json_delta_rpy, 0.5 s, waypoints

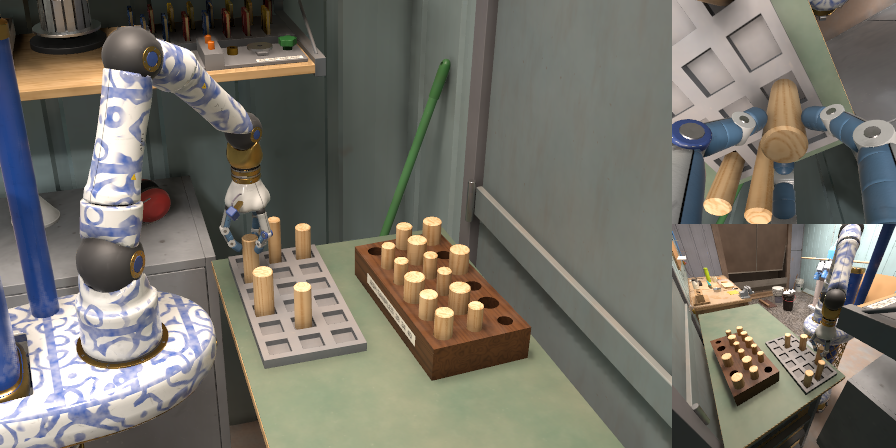R 360 219 103, 0 0 -100, -43 90 0, 31, tips 0 -24 147, 21 12 147, -19 11 147. Base. Camera -35 -1300 989, 32 82 -48, 93 -36 0

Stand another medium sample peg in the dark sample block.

{"arm": {"position": {"x": 6.3, "y": -2.0, "z": 63.1}, "grip": 0.09, "thumb": {"thumb_x": 0.0, "thumb_y": 11.0, "thumb_z": -5.1}, "index": {"index_x": -14.5, "index_y": -8.3, "index_z": -7.5}, "middle": {"middle_x": 14.4, "middle_y": -8.2, "middle_z": -7.6}}}
